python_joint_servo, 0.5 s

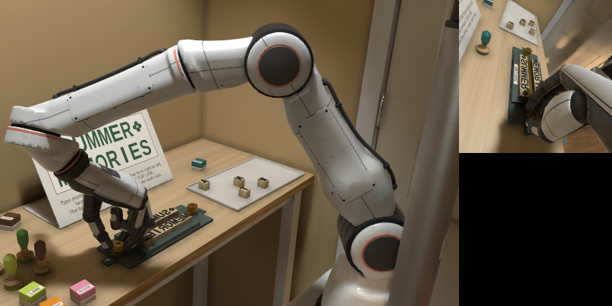R joints -39 27 88 -58 120 114, 490 240 37, 2 1 -100, -38 -93 -1, 14, tips 19 49 175, 34 81 176, 9 86 177, -14 59 82, -31 58 74. Torso joints 372. Base. Camera -210 731 571, 60 -71 -37, -75 -66 5
arm.servo_j([-0.680, 0.474, 1.534, -1.014, 2.089, 1.983])
arm.gripper.move(0.014)
arm.move_thumb(0.019, 0.049, 0.175)
arm.move_index(0.034, 0.081, 0.176)
arm.move_middle(0.009, 0.086, 0.177)
arm.move_ring(-0.014, 0.059, 0.082)
arm.move_little(-0.031, 0.058, 0.074)
torso.move(0.372)
base.move(0.000, 0.000, 0.000)

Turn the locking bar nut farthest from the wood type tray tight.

arm.servo_j([-0.449, 0.578, 1.381, -0.593, 2.246, 2.645])
arm.gripper.move(0.000)
arm.move_thumb(0.024, 0.061, 0.173)
arm.move_index(0.032, 0.082, 0.176)
arm.move_middle(0.009, 0.079, 0.174)
arm.move_ring(-0.015, 0.060, 0.080)
arm.move_little(-0.030, 0.059, 0.072)
